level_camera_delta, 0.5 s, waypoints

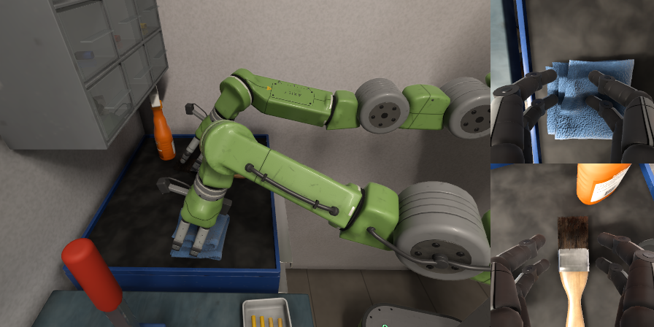R -149 449 625, -54 83 15, 27 -1 96, 64, tips 18 -40 147, 18 39 146, -18 40 147, -18 -40 146. L -124 468 360, -37 93 4, 11 0 99, 38, tips 18 27 147, 18 -27 147, -18 -27 147, -18 27 147. Camera 502, -1 61 79, 100 1 0

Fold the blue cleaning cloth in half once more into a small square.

R500500500500500500501t500500500i500500500m500500500r500500500 L500503504500500500491t500495499i500506499m500506499r500495499
